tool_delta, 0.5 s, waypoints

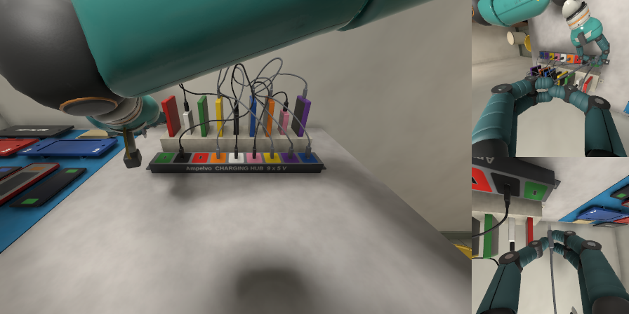R -198 127 318, -34 52 78, -92 -1 -40, 2, tips 0 -9 144, 12 10 146, -12 10 146. L -186 -134 309, 63 78 2, -78 62 7, 0, tips 0 6 130, 12 -4 131, -12 -3 131. Base. Head 0 33. Camera 257, 0 54 84, 100 0 0

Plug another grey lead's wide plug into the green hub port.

R544474541528498523498t500533477i500473484m500473484 L500514537486496409500t500493495i500506496m500506496 B500500500 E500500
